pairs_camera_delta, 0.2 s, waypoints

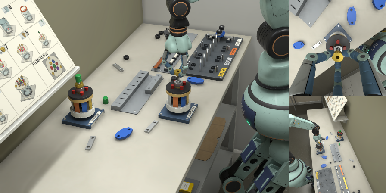R 121 -91 1655, 4 85 52, 100 1 -10, 23, tips 0 -19 147, 17 10 146, -17 10 146. Base. Camera 977, -4 -85 -52

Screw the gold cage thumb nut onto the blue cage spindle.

position x=+0 y=+4 z=+3 grip=-14 thumb thumb_x=+0 thumb_y=+13 thumb_z=-5 index index_x=-12 index_y=-10 index_z=-7 middle middle_x=+14 middle_y=-10 middle_z=-8 | base forward=+0 left=+0 turn_left=+0.0
